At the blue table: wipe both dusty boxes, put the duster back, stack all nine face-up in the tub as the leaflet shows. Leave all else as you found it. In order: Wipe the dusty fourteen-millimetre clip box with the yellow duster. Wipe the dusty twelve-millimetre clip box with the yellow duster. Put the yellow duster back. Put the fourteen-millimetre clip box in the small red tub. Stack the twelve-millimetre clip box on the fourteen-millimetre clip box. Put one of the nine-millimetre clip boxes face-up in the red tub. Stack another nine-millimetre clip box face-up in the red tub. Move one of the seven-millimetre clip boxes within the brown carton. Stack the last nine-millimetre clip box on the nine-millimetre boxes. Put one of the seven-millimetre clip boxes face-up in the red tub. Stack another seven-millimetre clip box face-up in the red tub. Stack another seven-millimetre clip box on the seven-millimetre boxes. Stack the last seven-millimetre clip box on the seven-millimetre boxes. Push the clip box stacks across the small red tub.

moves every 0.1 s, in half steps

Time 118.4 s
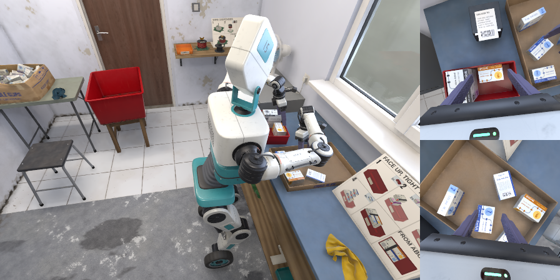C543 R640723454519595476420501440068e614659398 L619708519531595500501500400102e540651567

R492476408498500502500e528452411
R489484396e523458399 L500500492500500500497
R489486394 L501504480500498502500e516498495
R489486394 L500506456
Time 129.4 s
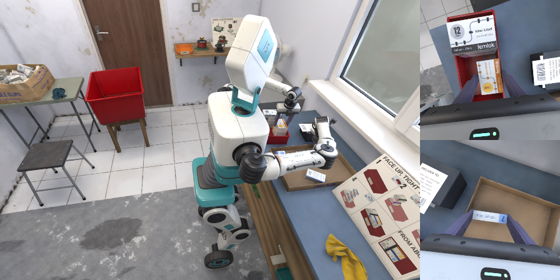C543 R671729471539591514534500406093e616657392 L619720520500598519600500502068e564655558

R500472500 L500488500
R498450500500502500500 L500478500
R498434500 L500470500
R496436500504506504500 L500466500
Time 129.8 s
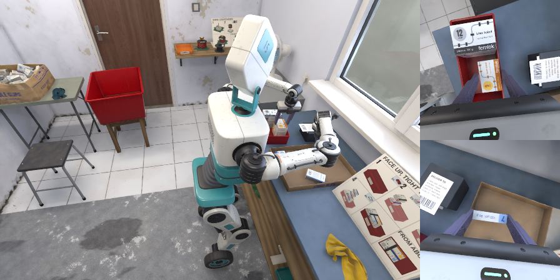C543 R671721471539591514534500406093e616652392 L619716520500598519600500502068e564653558

R492448498508514508500 L500464500500500500504
R488464499511522512500 L504466494498500498500
R484474501513526515500 L508470490494498496508
R484482501515526515500 L513474481492498494500
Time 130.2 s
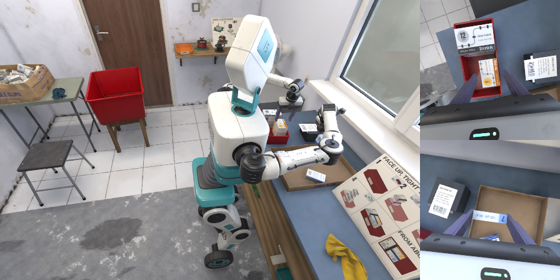C543 R668710470533593516518510402093e616648390 L620708518501599517600498502076e564651558

R486482499517528515500 L517476475490498494504
R484482499515528515500 L521476471488498493500
R484482501515528515500 L521478471486498493504
R484480503515528515500 L519478473488498493500
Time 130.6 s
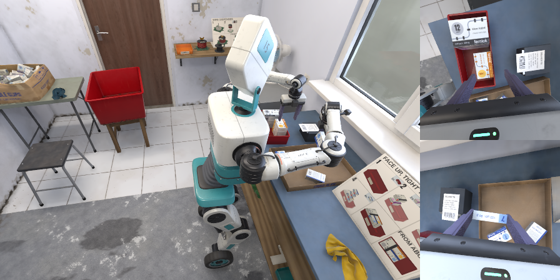C543 R665706471527594521495523403093e617648388 L624702512506600507600493504084e565650557

R484480501515528517500 L519478471488498491504
R484480501517528517500 L521478471488498491500
R484482501517526515500 L521478473486496493504
R484482501515526515500 L521478471486496493500
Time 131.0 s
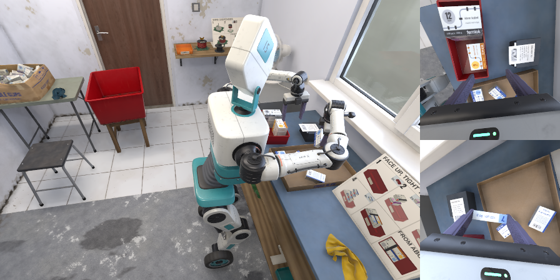C543 R661702471520594528471533410093e618648384 L628697506512599498599488507092e566649556

R484480501515528515500 L519478471488498491504
R486480501515528515500 L519478473488498491500
R486480501515528517500 L521476471488498493504
R486480501515528517500 L521476471488498493500
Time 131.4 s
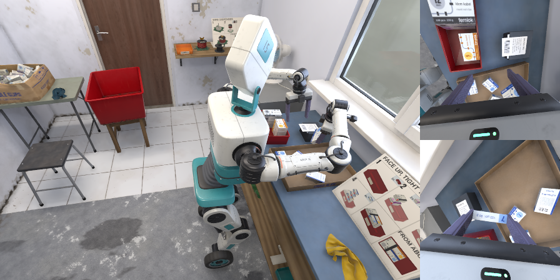C543 R658697471515593535448537423093e618648380 L633692500519598489598483511100e567649556

R486480501517526515500 L521476471486498491504e502492498
R484478503517526515500 L519476471486498491500
R486478501515528515500 L519476473488498493504
R486480501515528515500 L521478473488498493500
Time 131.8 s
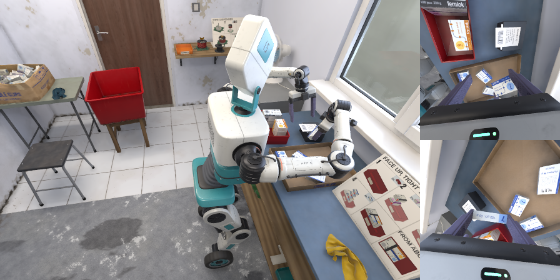C543 R655693471513589543429538441093e619649374 L637687493525595479596478514108e568647555

R486480501515526517500 L521478473488498493504
R486480501515526517500 L519476471486498491500
R486480503515528515500e499496474 L519476471486498491500
R486478503515526515500e499496476 L519478473488498493500
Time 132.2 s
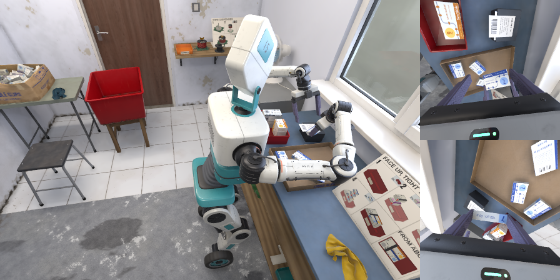C543 R652688472512585550414534463093e618650369 L642682487531590470595473518112e569648554

R488480501515524513500 L519478475490498492500
R492486500511518512500 L515484481492498494500
R496492500506512508500 L510490490494498496500
R498496500 L504496496
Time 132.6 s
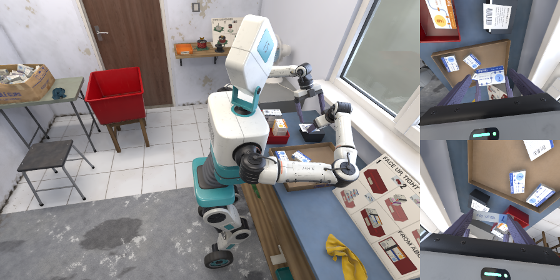C543 R650685472513582555407530477093e618650366 L645678483535587465593471521112e570648553

hold
hold
hold
L502506498
L506514494500502500500
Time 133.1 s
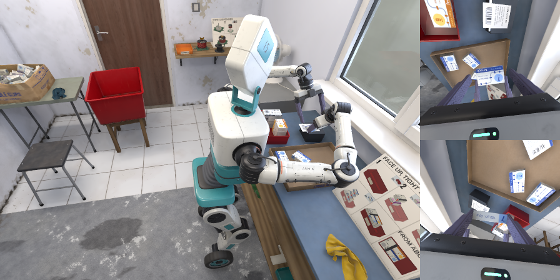C543 R650685472513582556407529479093e618650365 L645678483535587465593471522112e570648553

L509528488498502500500
L513536485
L513538483
L513534485
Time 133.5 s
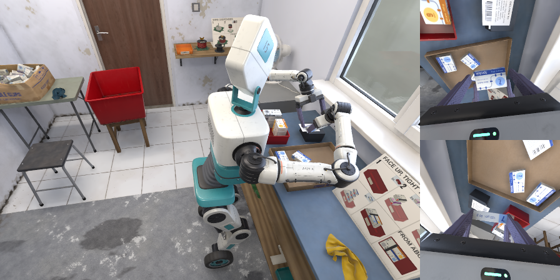C543 R650685472513582555407529479093e618650365 L648685479535586464593471521112e572651552

L510524490
L506514494
L504508498
hold
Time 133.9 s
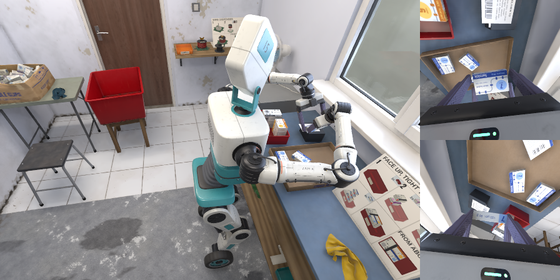C543 R650685472513582556407529479093e618650365 L650689478535586464593471521112e573653551

hold
L498500498500500500471
hold
L500500500
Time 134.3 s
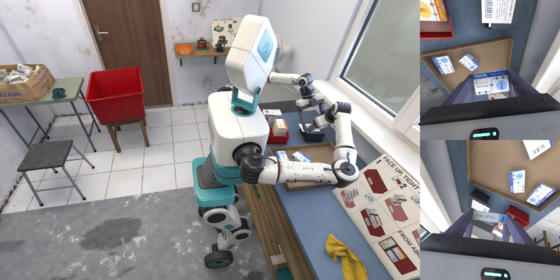C543 R649685472513582556407529479093e618650365 L649689478535586464593471521094e573653551

hold
hold
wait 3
R500500500502500500519
hold
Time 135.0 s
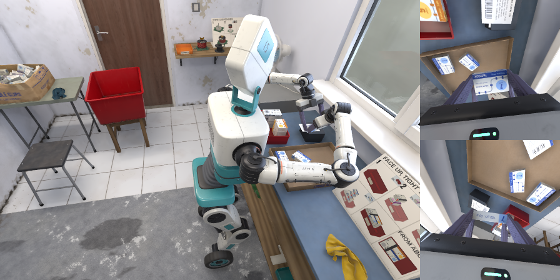C543 R649685472513582556407529479093e618650365 L649690478535587464593471521093e573653551

hold
hold
hold
hold
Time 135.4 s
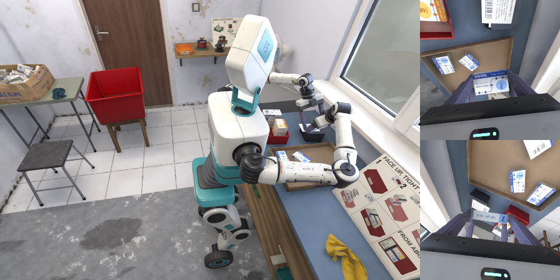C543 R650685472513582556407529479112e618650365 L649690478535586464593471521093e573653551

R500496498 L500500502
R498490492 L500504504
R495478484 L500512510500502500500
R495464476 L499518514502504498500
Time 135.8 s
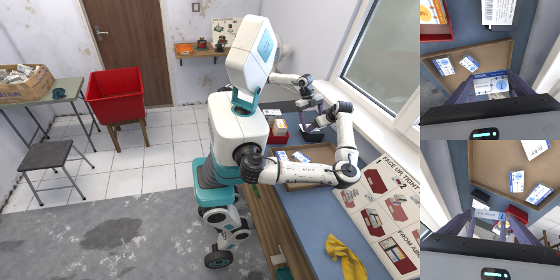C543 R649681469513582556407529479112e618649363 L650691479535586464594471520093e572654552

R493464472496500498496 L493520520506512498500
R493478470494496498500 L483518523510520498500
R495498470490492496493 L475514525512526497500
R497520472484490495500 L469512528514532497500
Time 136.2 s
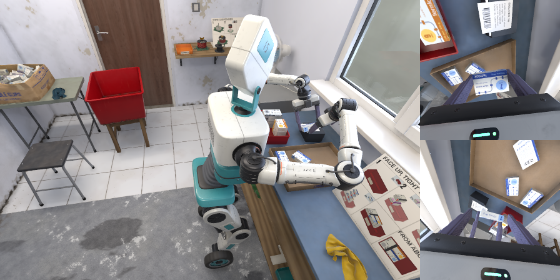C543 R648678462513585552408530474105e617646360 L645695485531588465595468502093e569655554

R495534474480488495497 L467510528516534497500
R495538474480486493500 L467510528516534497500
R497538472482486493497 L469510528516534497500
R497540472480486493500 L467510526514534497500
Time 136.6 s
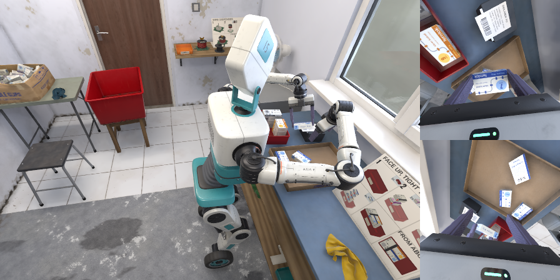C543 R647686457513590541413530461099e617646360 L639697490525591468591467476093e565655557

R497540474480486493496 L467512528514532497500
R497538474480486493500 L469512530516532497500
R497538472480486493497 L469510528516534497500
R497538472480486493500 L469510528516534497500
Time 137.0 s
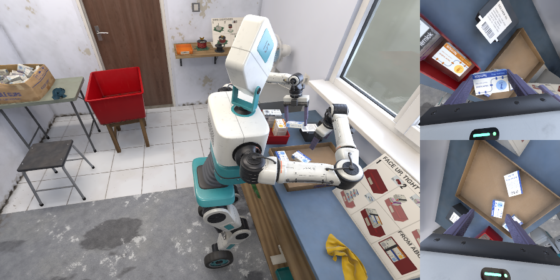C543 R646695451514595527420527446092e618646361 L631700497519595474579469447093e561655559

R497538474480486493497 L467510530516534497500
R497538474480486493500 L467510528516534497500
R497538474480486493497 L469510528514532497500
R497536474480486493500 L469512528514532497500
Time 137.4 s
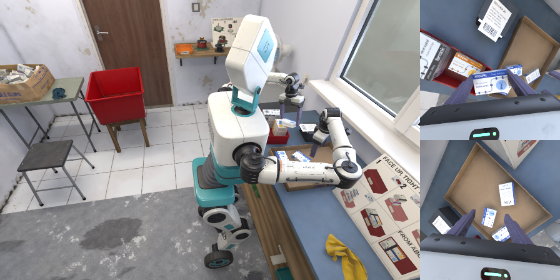C543 R645704445517598513428522434086e618646362 L624703503516597481561475425093e557654561

R499536474480486493496 L469512530516534497500
R499536472480486493500 L469510530516534497500e477490511
R499536472482486493497 L469510530516534497500
R497536474482486493500 L471508529516534497500
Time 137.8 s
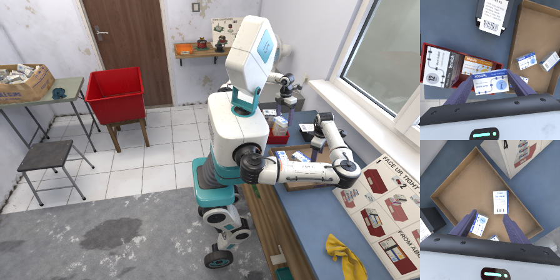C543 R645712439522598501437515423079e618648364 L617705510514598489538484409093e551653564

R497536474480486493497 L471510529514532497500
R499536474480486493500 L471510527514532497500
R499534474480486493500 L471510527516534497500
R499532474482486495500 L471510527516532497500
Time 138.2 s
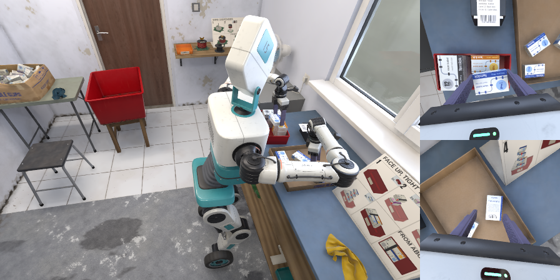C543 R645720433528595489447505415076e618649366 L611707516515599497513495401093e545653566

R499528480486490495500 L477508523512526497500
R499520486490494496500 L485504515508518500500
R500510492494496498497 L490502508504510500500
R500504496496498500497
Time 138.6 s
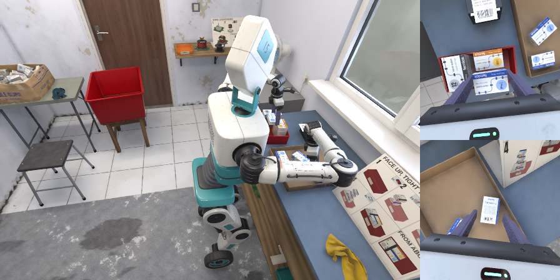C543 R645724430530594483451500413076e618650367 L608708519516599500501500400093e540653567

R498500500500500500497
hold
R500500500500500500500
hold
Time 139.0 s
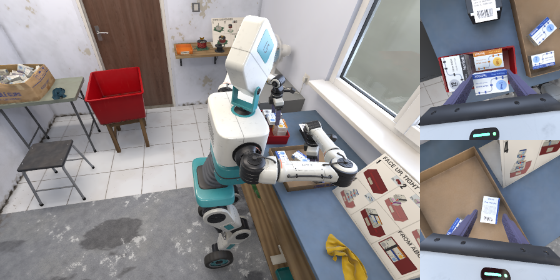C543 R644724430530594483451500413073e618650367 L608708519516599500501500400093e540653567

hold
R502504500 L500502500
R504508498 L500506500
R506516496 L500514500
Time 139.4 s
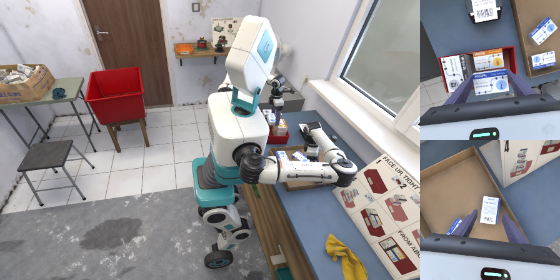C543 R645725430530594483451500413073e618650367 L608709519516599500501500400093e540653567

R508520496 L498524498
R508524496500498500500 L498532498
R508526496 L500538500
R508526496 L500548500
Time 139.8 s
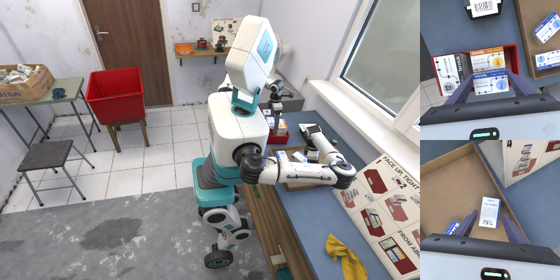C543 R647730429530594483452500412073e618653367 L608716519516599500501500400093e539655567

R508524496 L500554502
R508522496 L500556502
R508520496 L500556500
R506516498 L500554498
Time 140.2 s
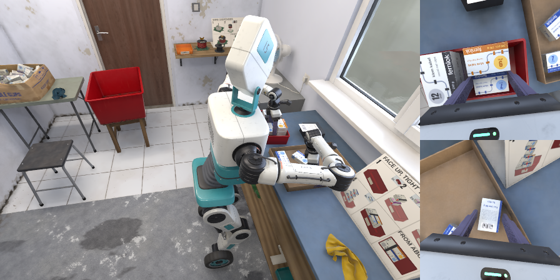C543 R648735428530594483452500412073e618656366 L608730519516599500501500400093e539659567

R504512498 L500548500
R502510498 L500538500
R502510498 L500526500
R502508498 L500516500
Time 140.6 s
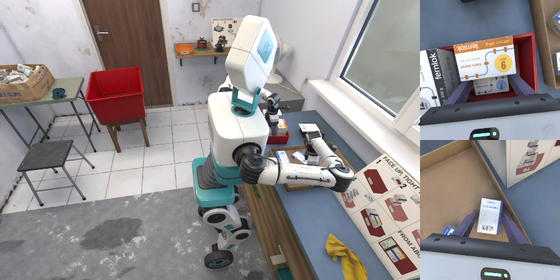C543 R649738427530594484452500412073e618657366 L608738519516599500501500400093e539661567

R502504500 L500508500
R502502500 L500502500
hold
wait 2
R500500500500500500476 L500500500500498500510
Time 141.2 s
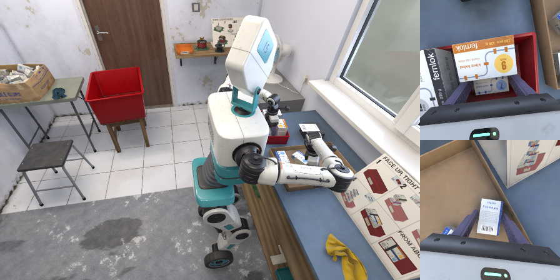C543 R649738427531594484452500412073e618657366 L608739519516599500501500400093e540662567

L500500500500498500509
hold
hold
hold
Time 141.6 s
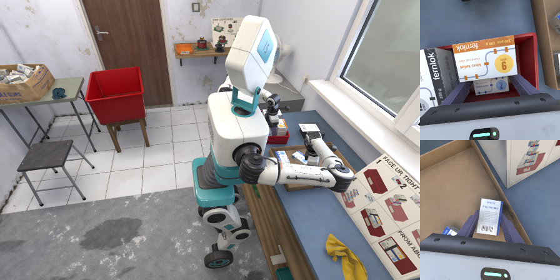C543 R649738427531594483452500412059e618657366 L608739519516599500502500400103e540662567

hold
R500494500 L500494500
R500482500 L500482500
R500464500e502474500 L500460500e498482502
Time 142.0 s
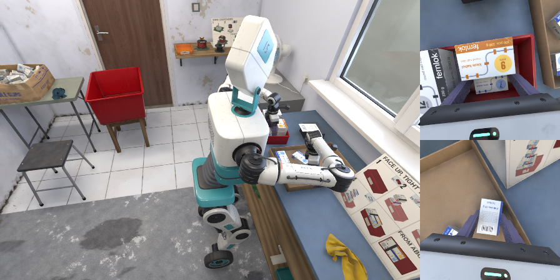C543 R649735427530594484452500412059e618657366 L608736519516599500502500400102e539661567

R500444500 L500438500e500474502
R498434504502500502500 L500424500
R496436510508500504500 L500416500
R497446518516498505500 L502416498498502500500
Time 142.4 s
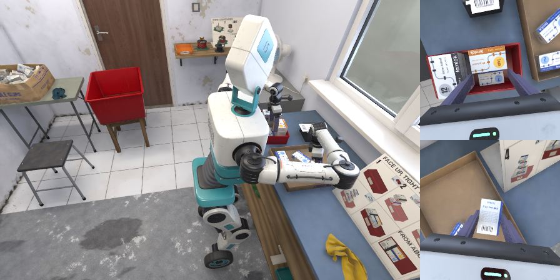C543 R649722429529595488452504412059e618649364 L608718519517599500501500400102e539656567

R495458528524498507500 L504424496496502498500
R494464534530498507500 L510436490492502492503
R494464536530496509500 L515452481483506487500
R492464536530496509500 L521464475477508483500
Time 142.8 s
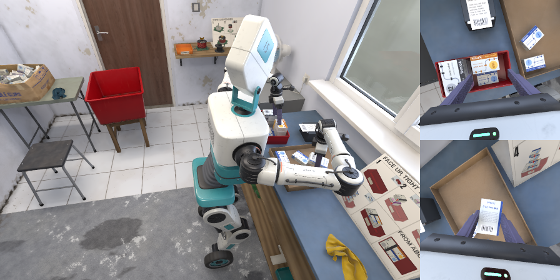C543 R648713437523597510454520414059e617649357 L610705516524597490497490401105e537653568

R494466536532496508500 L523470473473510481500
R494466534532496508500 L525472469471510479500
R494462534533496510500 L525472469471510477500
R492462536532496508500 L525470471473510477500
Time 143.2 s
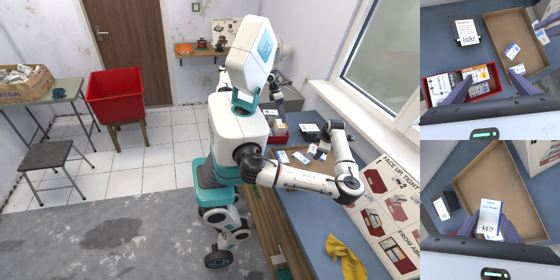C543 R646705445516592535454538420059e615651350 L616699509537587468487470405105e528652569

R492462534532498508500 L523470471473508477500
R494462534532498508500 L523470469471510479503
R494462534530496509500 L523468469471510479500
R494462534530496509500 L523468471471510477504
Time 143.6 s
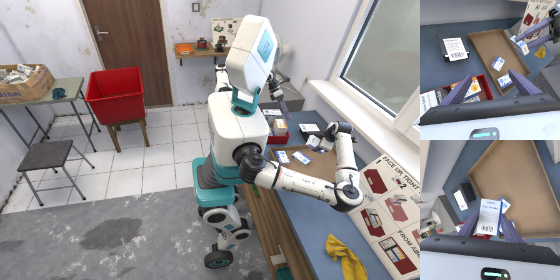C543 R644697452509582556453553430059e614655345 L621692502547571447474454415109e522652569

R492460534532496508500 L521468473471510477500
R492460532532496508500 L521466473473510479500
R494458532533496510500 L521466473473508479500
R494458532533496510500 L519468471471508477500
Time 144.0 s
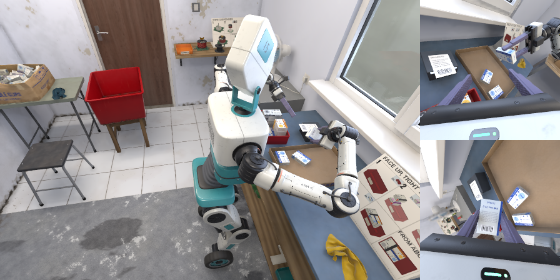C543 R643688460502566575450566443059e612661343 L625684496552549430459443429109e520652569

R494458532532496508500 L519466473471510477503
R494458532532498508500 L519464475473510477500
R494458532532498508500 L519464473473510477500
R494458532532496508500 L519464473471510479500
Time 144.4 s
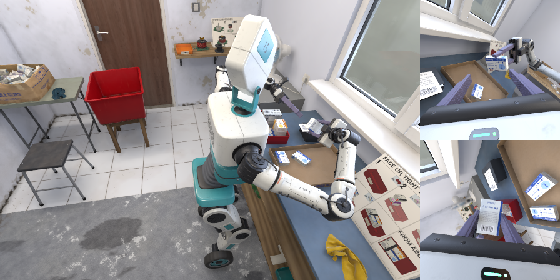C543 R641678467496546589447574459059e611668343 L630677490553524418444437446112e522654569

R493456530530496509500 L519464475471510479500
R495458528530496509500 L517466475473510477500
R493460528530496509500 L515466477473508477503
R495466522526498507500 L511470481477506483500
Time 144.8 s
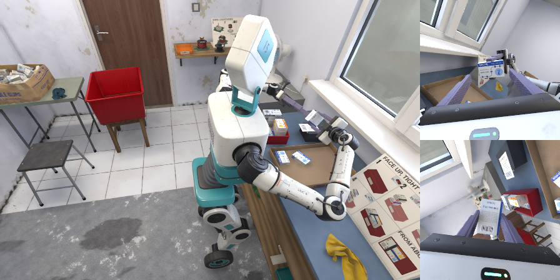C543 R640669473491524597443578475059e610676347 L633669485548498413431437463112e529660568

R497476514518500505500 L509480488485504489500e520512497
R498486506510500502500 L506488494492502492500
R500494502 L502494498496500496503
hold
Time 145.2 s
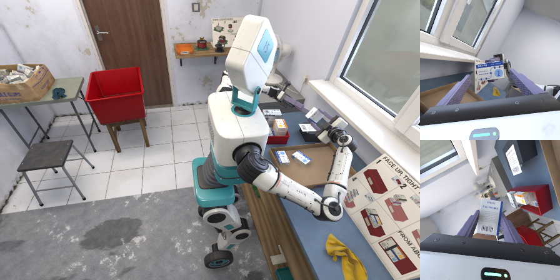C543 R640667475491518598442579480059e609680348 L634667484547491412428439468115e532662568

hold
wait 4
L502500494500502500500
L505500488
L511500479500502500500
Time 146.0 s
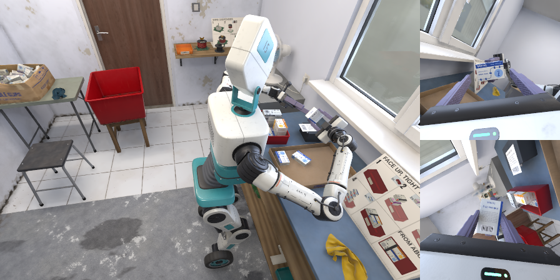C543 R640667475491518598442579480059e609680348 L635667483546491412428439468115e533663568

L515498471500502500500
L515496469
L515496471
L515498471
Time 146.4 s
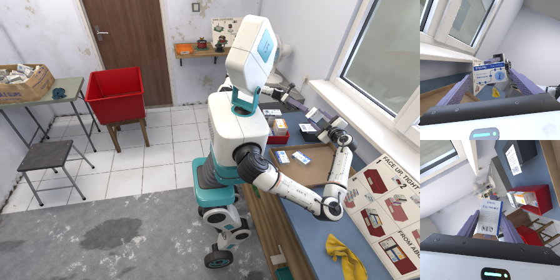C543 R640667475491518598442579480059e609680348 L638666476545491411427439469115e539665566

L513498475500500500500
L509498482
L506498490
L502500494
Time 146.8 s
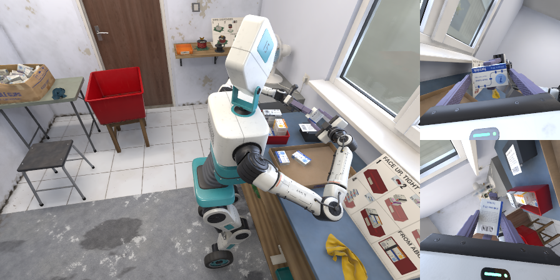C543 R640667475491518598442579480059e609680348 L640666472545491411427439469115e542666565

L500500498
hold
L500500502500500500468
hold
L500500500
hold
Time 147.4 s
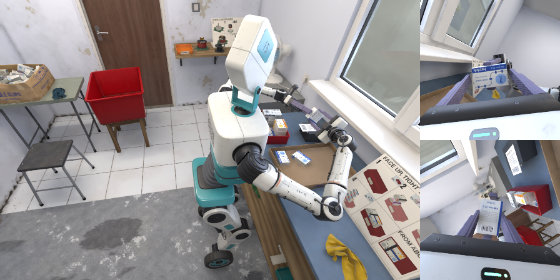C543 R640667475491518598442579480059e609680348 L640666472545491411427439469115e543666565

hold
hold
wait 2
R498500500500500500519
hold
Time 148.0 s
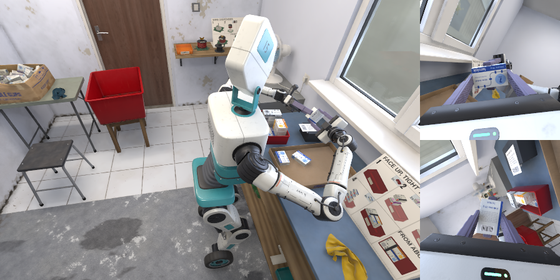C543 R640667475491518598442579480059e609680348 L640666472545491411427439469093e543666565

hold
hold
R502500500
hold
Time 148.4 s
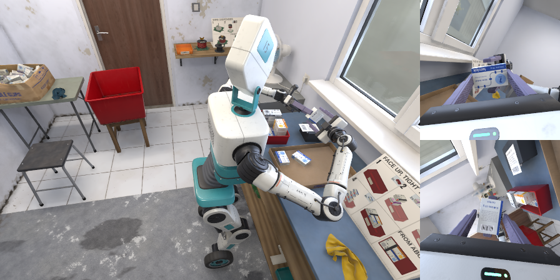C543 R640667475491518598442579480078e609680348 L640666472545491411427439469093e543666565

R500498494 L500498502
R501496484 L500500508
R502496464 L497504516
R505494444498498500500 L495508524502500502500
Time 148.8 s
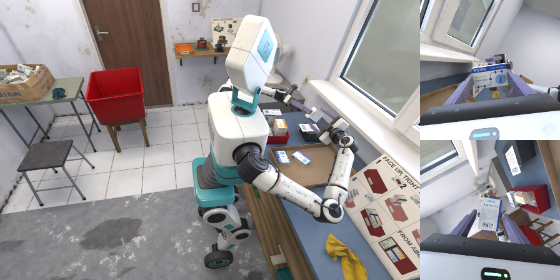C543 R640666471491518598442579480078e608679345 L640667474545491411427439469093e542666565

R505500432492498496500 L491514526508498508500
R503510428484498491500 L485522529517494513500
R501520428475496487500 L479530529523492517500
R501526430471496485500 L475534529527492519500
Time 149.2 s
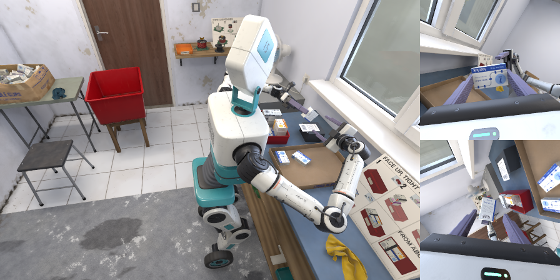C543 R641668455491530595447579470078e605675335 L637671480549506413434437459093e535660568

R501530430469496485500 L473536529529490521500
R501530430469496485500 L473536531529490523500
R501530430469496483500 L473534531529490523500
R501530430469496483500 L473536531527490523500
